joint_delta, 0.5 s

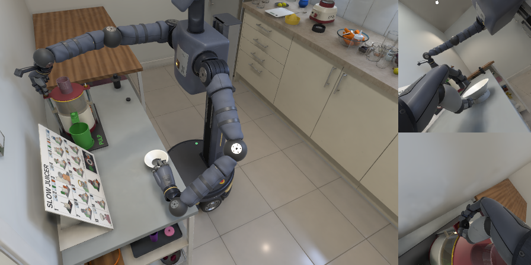R joints 98 -4 -104 24 69 -89 88, 746 -139 1012, 1 0 -100, 49 -87 0, 15, tips 13 31 124, 24 58 125, 5 65 125, -10 43 56, -22 41 51. L joints 6 57 -22 67 150 -98 -115, 364 340 802, 0 -81 -59, 0 59 -81, 30, tips 15 -24 124, 23 -69 126, 6 -69 125, -10 -40 66, -21 -39 60. Torso joints 656. Base. Camera 559 1033 1718, -34 -63 -69, -90 44 4

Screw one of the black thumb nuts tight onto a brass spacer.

R514565507624494515503498t500499500i500501500m500501500r500500500l501500501 L498501501503501502500499t500500499m500500500r500500500l500500501 B500500500
